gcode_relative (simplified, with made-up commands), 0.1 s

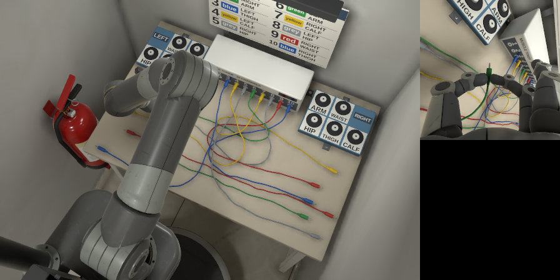R 566 213 109, 60 -20 -77, 56 -59 58, 4, tips 0 -17 158, 30 95 177, 0 10 161, -30 95 176. Base. Camera 61 -271 1470, 29 21 -93, 52 -85 -3

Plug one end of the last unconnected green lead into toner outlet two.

G91 G1 X18.2 Y-13.4 Z-5.6 A-0.4 B-4.3 C-3.3 S0.0
